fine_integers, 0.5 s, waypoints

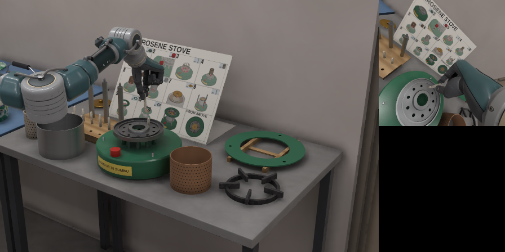R 539 -448 209, 4 1 -100, 99 10 4, 0, tips 15 34 125, 17 52 126, 6 44 67, -10 41 59, -22 41 54. Base. Camera -741 -1520 840, 75 53 -40, 58 -81 1
53861,-44798,20920,20907,23067,551,0,1483,3364,12498,1653,5176,12560,642,4424,6700,-1025,4089,5928,-2178,4058,5378,0,0,0

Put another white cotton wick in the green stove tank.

53970,-47687,17044,21817,22176,535,0,1674,4262,12296,1704,4851,12466,643,4423,6712,-1048,4093,5934,-2137,4052,5365,-9,5,3
